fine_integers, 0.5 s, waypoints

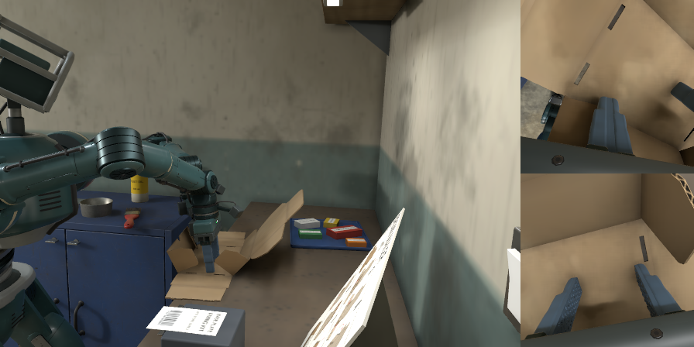R 494 30 916, 14 -1 -99, -9 -100 0, 62. L 440 155 932, 17 -18 -97, 27 -93 23, 0. Base. Camera 617 -1068 1352, -1 98 -18, 100 1 3
49387,2959,91593,31262,-1418,2229,6217,44032,15455,93173,28927,4339,2127,0,0,0,0

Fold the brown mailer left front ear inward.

49410,2856,90602,31296,-1418,2192,6232,48263,17931,93052,27823,4324,1573,84,-1,2,3
